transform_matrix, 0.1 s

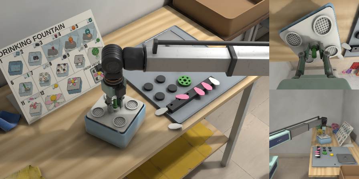R 807 -579 114, -1 -1 -100, -100 3 1, 29. Base. Camera 1320 125 1109, -45 -52 -72, -76 65 0
matrix: -0.025 -1.000 -0.009 0.807 -1.000 0.025 -0.005 -0.579 0.005 0.009 -1.000 0.114; gripper: 0.029
base: 0.000 0.000 0.000

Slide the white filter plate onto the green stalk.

matrix: -0.025 -1.000 -0.006 0.807 -1.000 0.025 -0.008 -0.579 0.008 0.006 -1.000 0.111; gripper: 0.000
